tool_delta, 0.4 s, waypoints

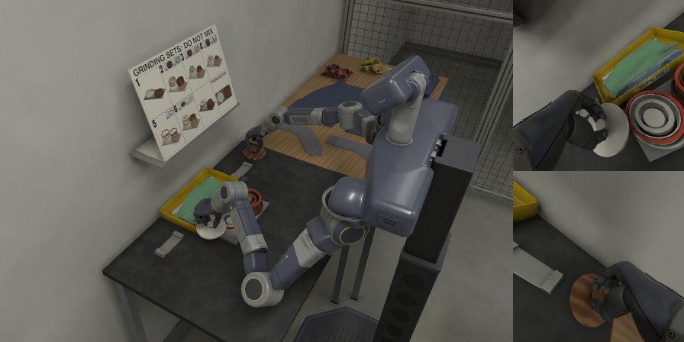R -3 1141 1572, 0 100 1, -87 0 50, 15, tips 16 31 124, 24 59 125, 7 62 125, -10 43 56, -22 41 51. L -153 1067 1038, 0 100 1, 87 0 -50, 15, tips 15 -29 124, 25 -58 125, 8 -60 125, -10 -43 55, -22 -42 51. Base. Camera 1170, 0 63 78, 100 -1 0

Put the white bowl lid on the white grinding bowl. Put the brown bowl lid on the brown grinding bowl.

R500500501500500500486t502531487i497486494m499484493r500500500l500500500 L551514499500500500485t504467486i495515493m497517491r500500500l500500500 B500500500
